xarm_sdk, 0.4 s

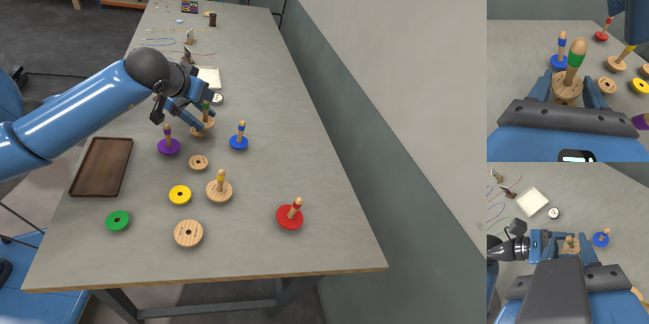R 595 368 183, 27 74 -61, 94 -34 0, 42. L 603 394 71, 87 -32 -39, -34 -94 0, 58. Camera 705 -186 558, 4 67 -74, 99 9 14
right.set_servo_cartesian([594.8, 368.4, 182.6, -180.0, -52.2, 70.2])
right.set_gripper_position(381)
left.set_servo_cartesian([603.2, 394.0, 70.6, 179.8, -67.0, -19.8])
left.set_gripper_position(528)

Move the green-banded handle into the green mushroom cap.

right.set_servo_cartesian([595.8, 370.7, 179.8, -180.0, -52.2, 70.2])
left.set_servo_cartesian([602.5, 393.3, 70.6, 179.6, -67.1, -19.7])
left.set_gripper_position(440)
